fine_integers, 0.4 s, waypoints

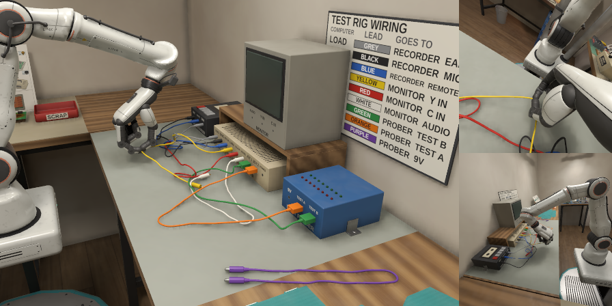R 448 15 39, 11 -14 -98, -99 -2 -10, 0, tips 25 58 154, 27 73 157, 9 64 89, -15 61 80, -31 60 72. Base. Camera 223 -1093 519, 39 83 -40, 90 -43 0
44842,1472,3927,22117,-21816,2678,0,2511,5785,15443,2674,7316,15710,947,6420,8906,-1464,6089,7960,-3119,5955,7199,0,0,0

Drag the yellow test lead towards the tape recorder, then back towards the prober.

42630,5877,3446,22680,-20969,2320,30,2828,8242,13932,3186,4908,13981,944,6347,8974,-1500,6134,7942,-3037,5912,7235,-1,-1,0
